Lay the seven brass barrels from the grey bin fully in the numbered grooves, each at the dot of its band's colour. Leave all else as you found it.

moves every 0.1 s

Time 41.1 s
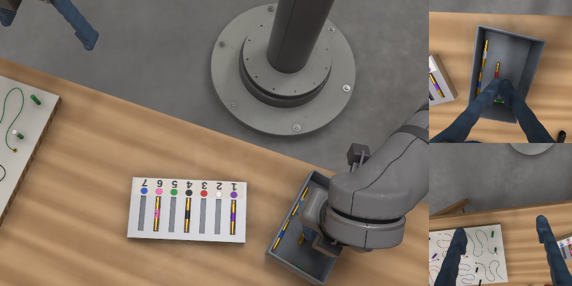C573 R436664347500600500595500470124e422617428 L542692271500600500588500453000e600637331

hold
hold
L498500499494500504514
L496500499488500507500
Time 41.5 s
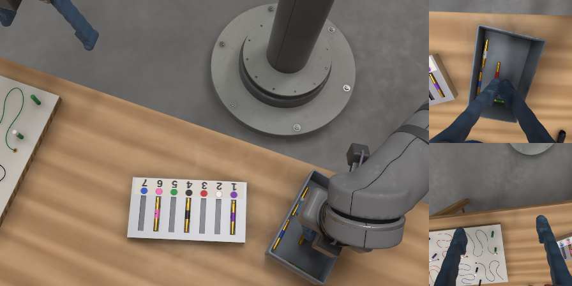C573 R436664347500600500595500470124e422617428 L541692271500600499588500453000e600637331

L496500499483500509500
L495502499481500510500
L495511500485500508500
L495522501
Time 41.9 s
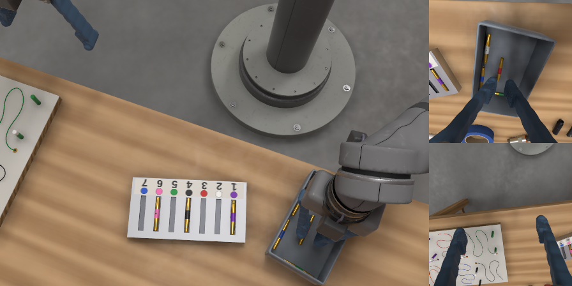C573 R436664347500600500595500470124e422617428 L540693271490598481588500453014e611646333

L497527501496501503500
L498526500
L499520500
L500515500
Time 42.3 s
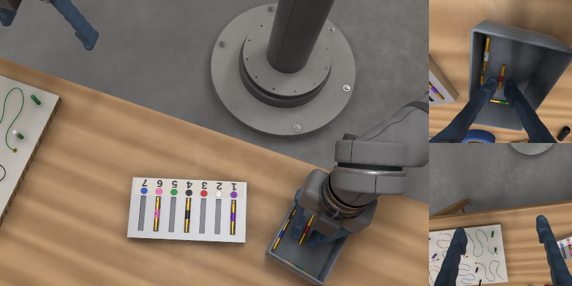C573 R436664347500600500595500470124e422617428 L539701271487597478588500453014e613651336

hold
L500504500
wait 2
L500503500500500500493
hold
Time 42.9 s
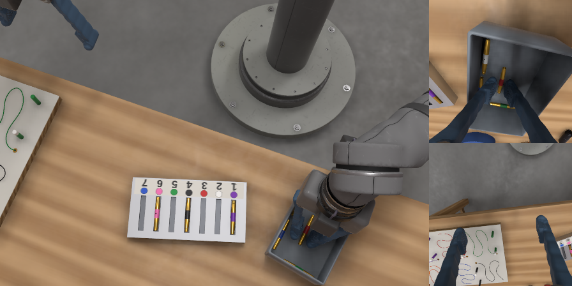C573 R436664347500600500595500470124e422617428 L539702271487597477588500453014e613651336

hold
hold
hold
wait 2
L500502500500500500496
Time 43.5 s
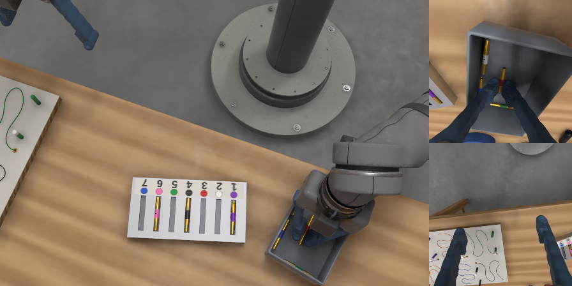C573 R436664347500600500595500470124e422617428 L539702271487597477588500453006e613651336

hold
hold
L500502500500500500509
hold
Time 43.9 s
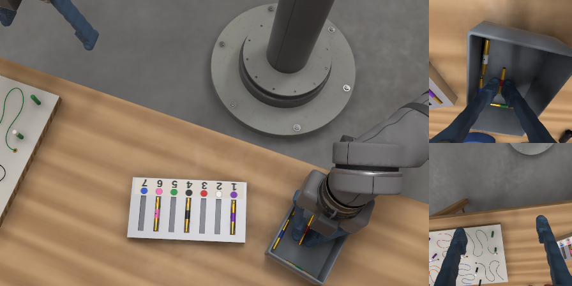C573 R436664347500600500595500470124e422617428 L539702271487596477588500453005e613651336

hold
L501491501
L502479502
L502460503500498500500
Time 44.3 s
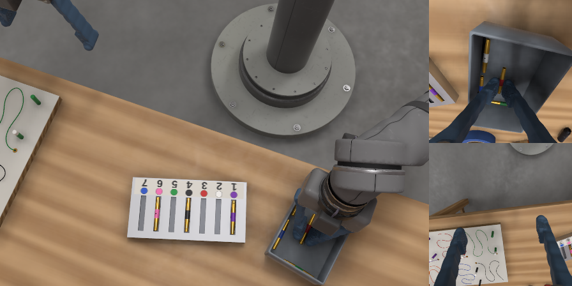C573 R436664347500600500595500470124e422617428 L539699271487596477588500453006e613651336

L498448503500497500500
L481454504500493500500
L461468505501489500500
L444483506500486500500
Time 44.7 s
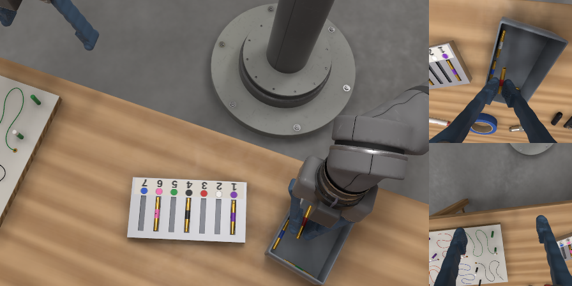C573 R436664347500600500595500470124e422617428 L533686272489597476592501460006e610646333

L435492506499485500500
L432497507498485501500
L432500507498484501500
L435510507498484502500
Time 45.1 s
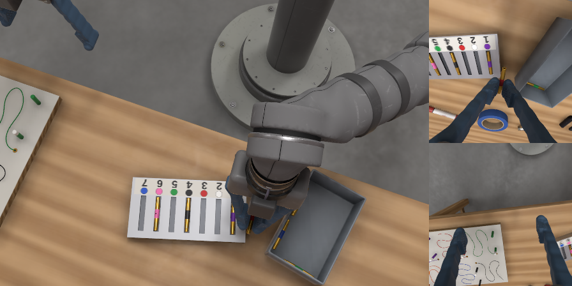C573 R436664347500600500595500470124e422617428 L512685275493596474597501476006e589639335

L441520506498484502500
L452531505498485502500
L463534503498486502500
L478527502499490501500
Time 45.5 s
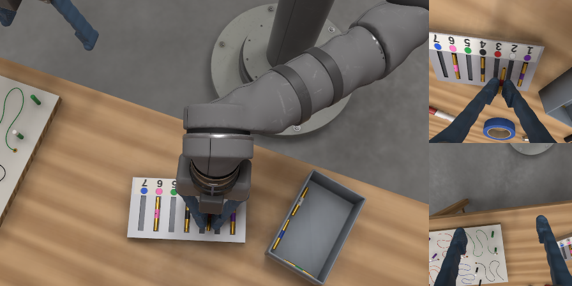C573 R436664347500600500595500470124e422617428 L497694276496596473600502492006e570632342

L488516500499494501500
hold
hold
hold
hold
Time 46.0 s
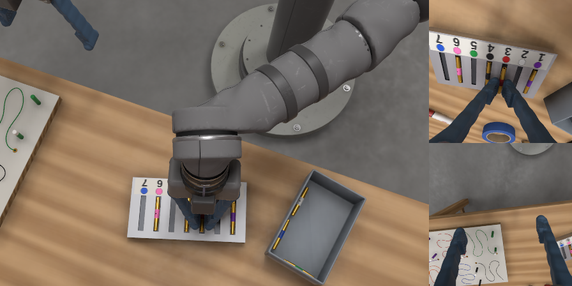C573 R436664347500600500595500470124e422617428 L495696276496596472600502495006e565629344

L500503500
L501505500500501500500
hold
L500503500
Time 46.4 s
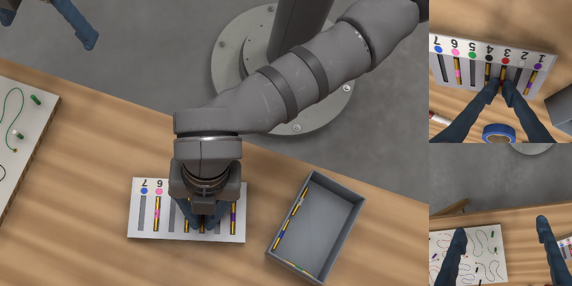C573 R436664347500600500595500470124e422617428 L495698276496596472600502495006e565630344

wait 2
L500500500
hold
L500500500500500500510
L500500500500500500508
hold
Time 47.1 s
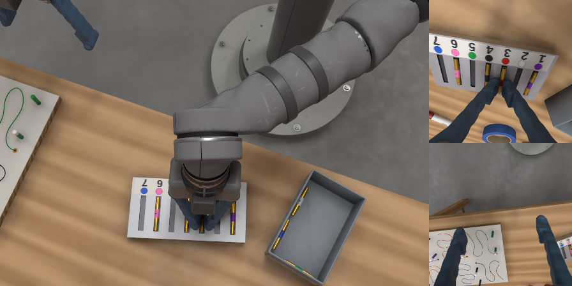C573 R436664347500600500595500470124e422617428 L495698276496596472600502495006e565630344

L500500500
hold
hold
L500497500
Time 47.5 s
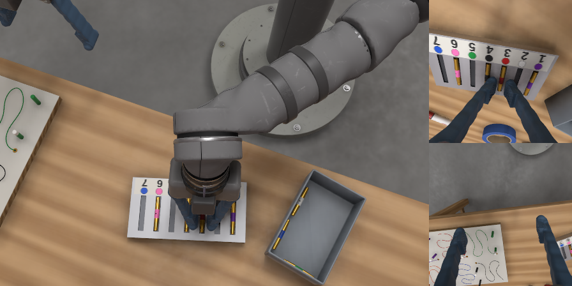C573 R436664347500600500595500470124e422617428 L495698276496596472600502495014e565630344

L500481500
L500465500
L500465500
L501477500
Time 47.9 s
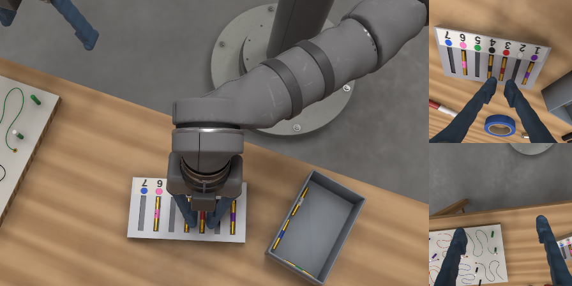C573 R436664347500600500595500470124e422617428 L495689276496596472600503495014e566629343

hold
hold
hold
hold
L512497495502505499486
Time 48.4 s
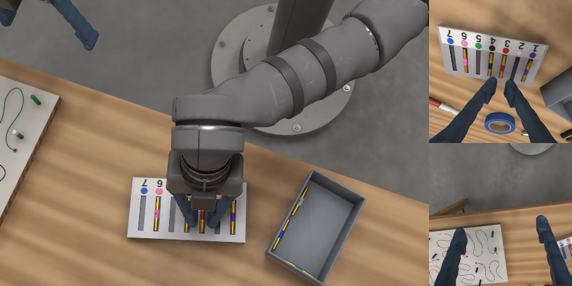C573 R436664347500600500595500470124e422617428 L496688276496596472600503495014e567628342

L526493490503511498500
L543491483505516497500e538508479
L553492479506518497500
L559494476507518497500
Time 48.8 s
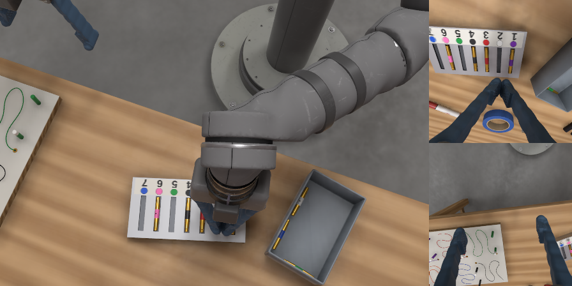C573 R436664347500600500595500470124e422617428 L506686272495597476598501481000e576631337

L561497476507518497500
L562500475507518497500
L561501476507519497500
L556501478507519497500
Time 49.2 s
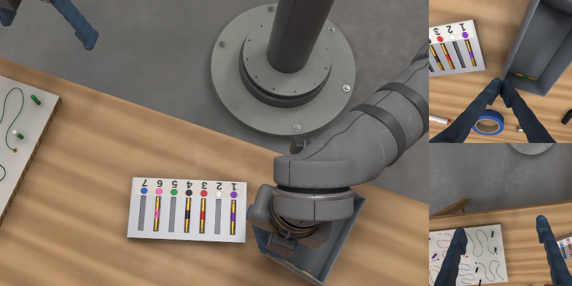C573 R436664347500600500595500470124e422617428 L524685265494599484593500462000e588632332

L548501481506518497500
L533501488504513498500
hold
hold
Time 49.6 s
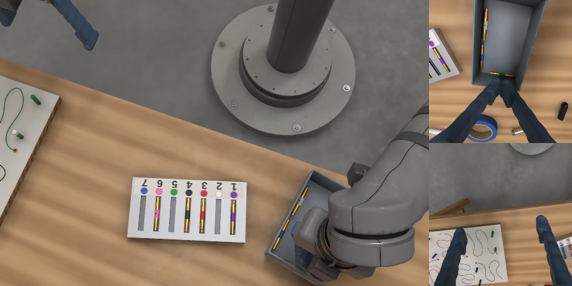C573 R436664347500600500595500470124e422617428 L537685260494599491585500448000e594630329

hold
hold
L501517500500498500500
L501532500
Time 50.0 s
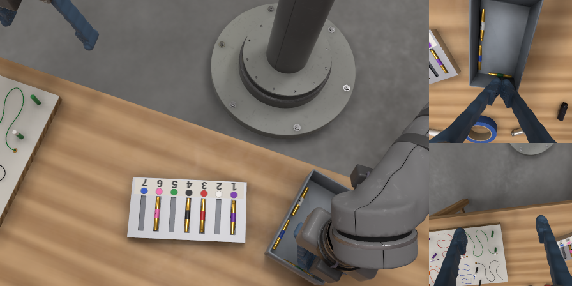C573 R436664347500600500595500470124e422617428 L537687260494599491585500448000e594631329

L501543500500498500500
L500541499
L500533499500499500500
L499525499
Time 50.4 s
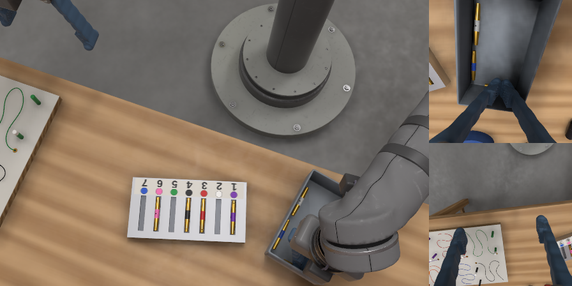C573 R436664347500600500595500470124e422617428 L538700260495599491586500449000e593634331

hold
L501507501
L508503513
L514502524e538531504
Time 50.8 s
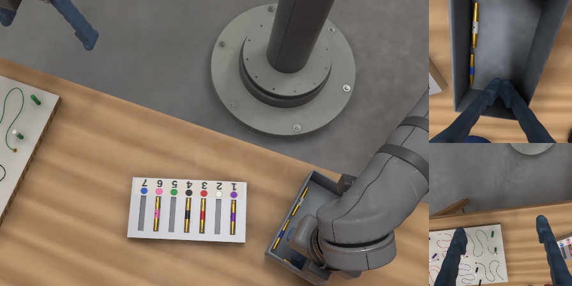C573 R436664347500600500595500470124e422617428 L538702260495599491586500449000e593635332

L509496515
L499490497
L491494486
L492502488
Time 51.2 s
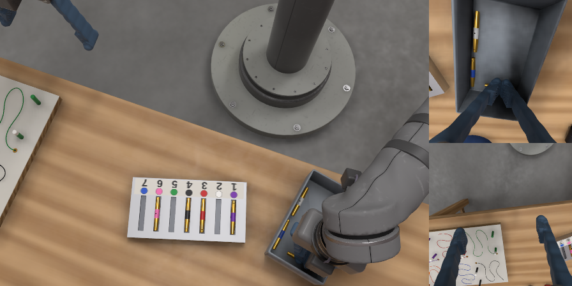C573 R436664347500600500595500470124e422617428 L539700262494599491586500449000e596637331

L503507504
L511502518499501500500
L506484522499508499500
L498467517499519498500
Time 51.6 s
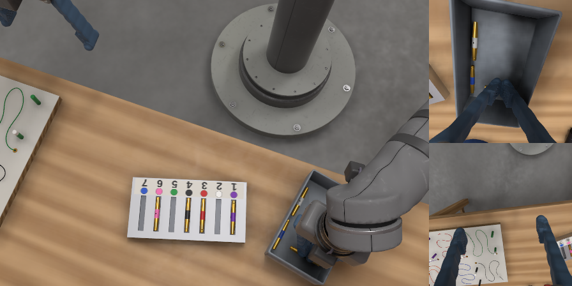C573 R436664347500600500595500470124e422617428 L540700265494599491584500446000e600641332

L492465508498538496500
L494476503498555495500
L498490501497567493500
L500497500497573493500
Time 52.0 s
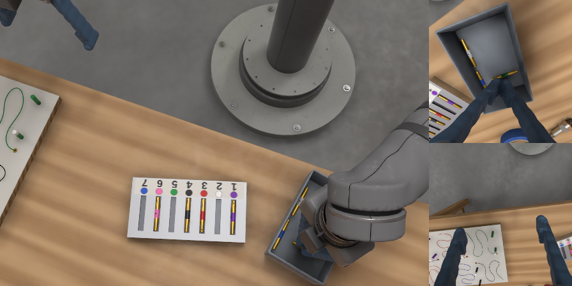C573 R436664347500600500595500470124e422617428 L538692266495599491542494410000e600638331

L500500501496575493500
L500500500496572494500
L500500500497553495500
hold
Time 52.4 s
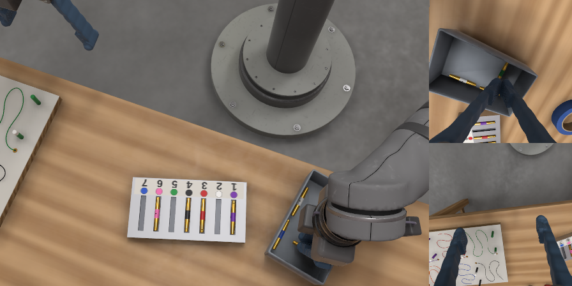C573 R436664347500600500595500470124e422617428 L538692267494599491478490403000e601638330

hold
L500500500500504500500
hold
hold
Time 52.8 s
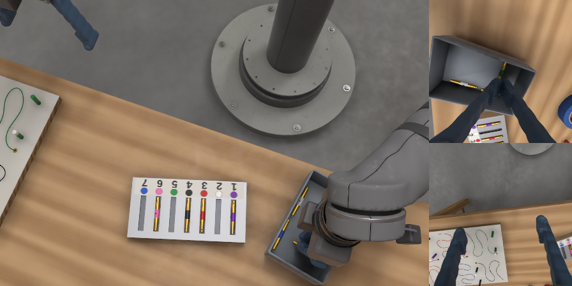C573 R436664347500600500595500470124e422617428 L538692267495599491467490406000e601638330

hold
L502499499499504493514
L505499497499508486500
L507499495498511480500
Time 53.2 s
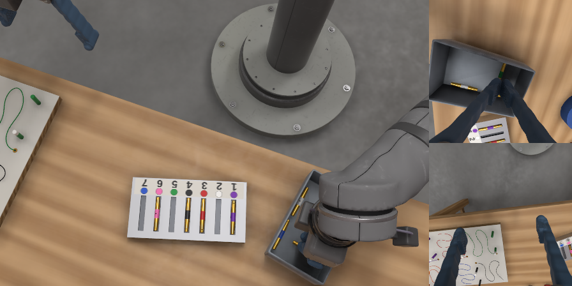C573 R436664347500600500595500470124e422617428 L539692266502600490462492408000e599636330

L509501494498512478500
L510508493498511481500
L510516492499509485500
L508523493
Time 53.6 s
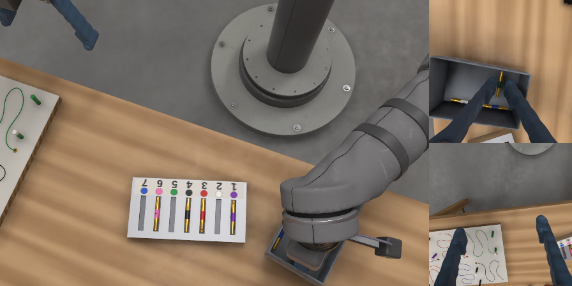C573 R436664347500600500595500470124e422617428 L542695264520597488450499413014e589631331

L505526496
L502523498499501498500
L500519500
hold
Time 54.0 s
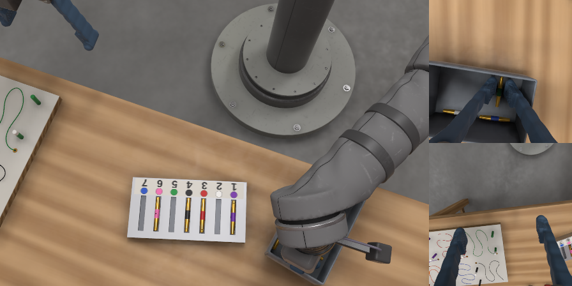C573 R436664347500600500595500470124e422617428 L543702263523597487449500414014e584631333

hold
L500503500
hold
hold
L500503500500500500493
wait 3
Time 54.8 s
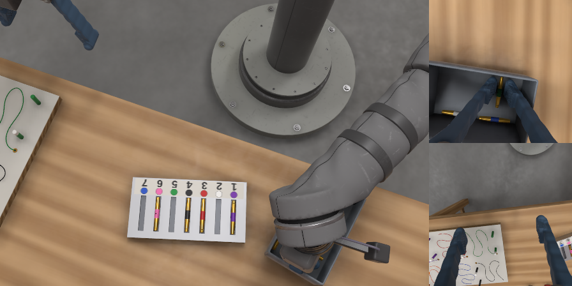C573 R436664347500600500595500470124e422617428 L543702263523596487449500414012e584631333

hold
hold
hold
hold
L500490501500500500496
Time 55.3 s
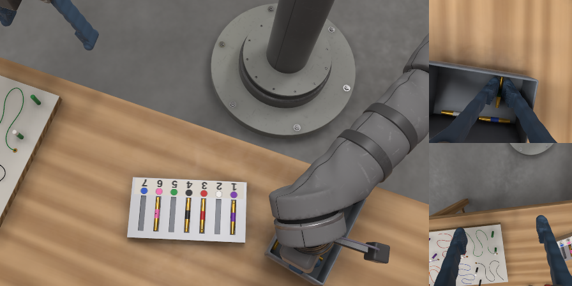C573 R436664347500600500595500470124e422617428 L543702263523596486449500414006e584631333

L500478503
L496461505500502501500
L491451506499504501509
L479455508499510501500e502490495
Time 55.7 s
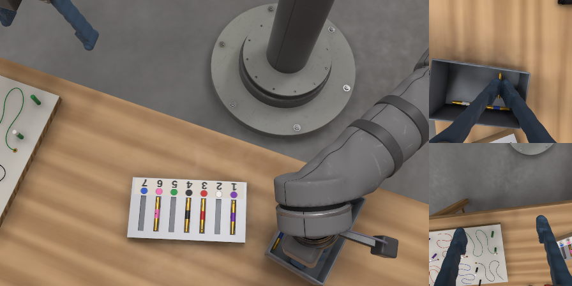C573 R436664347500600500595500470124e422617428 L541691265521597485447499415000e588631332

L468466509498516500500e493490499
L471481508498514500500
L481491505
hold
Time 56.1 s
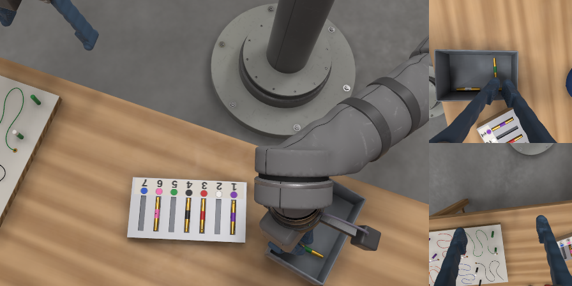C573 R436664347500600500595500470124e422617428 L533685267519596480436497423005e586629332

L498499500500501500500
hold
hold
L507505498501493500509
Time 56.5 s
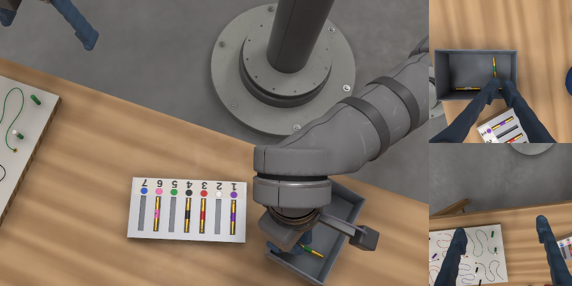C573 R436664347500600500595500470124e422617428 L533684267519596480436497423005e586629332

L515510496502487500500
L524519493503481499500
L528525492503481499500
L523531493502485499500
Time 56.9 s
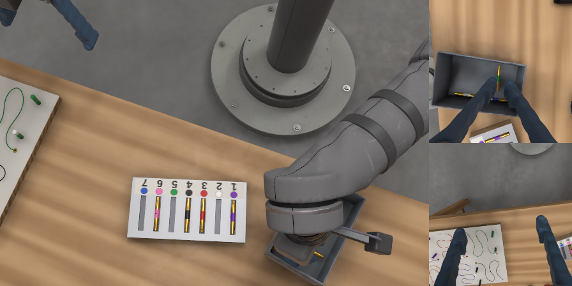C573 R436664347500600500595500470124e422617428 L540690265523597487451500413014e585628332

L516535495
L508533498
L503527499
L501520499
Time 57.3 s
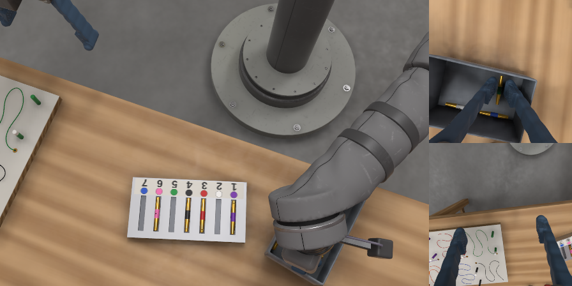C573 R436664347500600500595500470124e422617428 L543700264524597489455501411014e583629333

L500514500
L500509500
hold
L500503500
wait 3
L500503500500500500493
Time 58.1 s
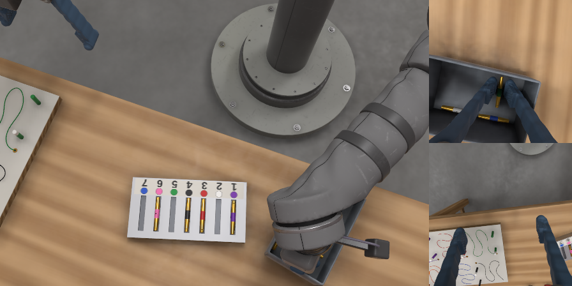C573 R436664347500600500595500470124e422617428 L543702264523597489455500411014e582630334

hold
hold
hold
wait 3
L501502501500500500496
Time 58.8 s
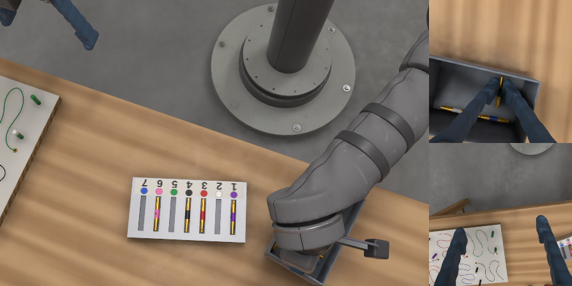C573 R436664347500600500595500470124e422617428 L543702264523597488455500411006e582630334

hold
hold
L501502501500500500509
hold
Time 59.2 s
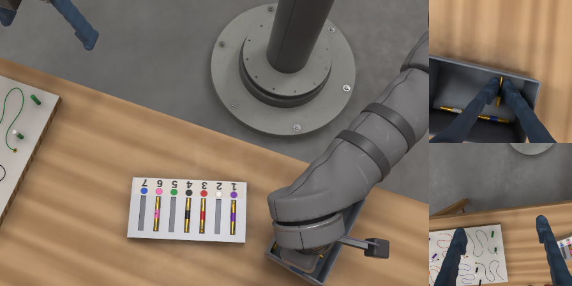C573 R436664347500600500595500470124e422617428 L543702264523597488455500411005e583630334

hold
hold
L500502500
hold
